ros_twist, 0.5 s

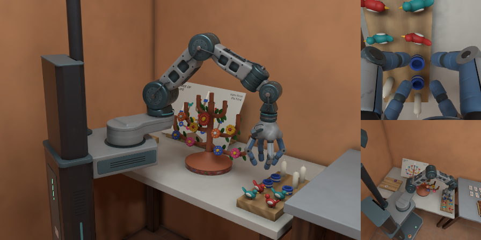R 461 -341 141, 0 0 -100, 45 89 0, 50, tips 0 -34 157, 35 0 157, 0 34 157, -34 0 157. Base. Camera -502 -1307 712, 50 81 -30, 85 -52 2

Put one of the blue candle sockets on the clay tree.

twist: {linear: {x: 0.050, y: 0.003, z: -0.086}, angular: {x: 0.00, y: 0.00, z: 0.00}}
gripper: {position: 0.049}
thumb: {thumb_x: 0.000, thumb_y: 0.000, thumb_z: 0.000}
index: {index_x: 0.000, index_y: 0.000, index_z: 0.000}
middle: {middle_x: 0.000, middle_y: 0.000, middle_z: 0.000}
ring: {ring_x: 0.000, ring_y: 0.000, ring_z: 0.000}
cmd_vel: {linear: {x: 0.000, y: 0.000}, angular: {z: 0.000}}
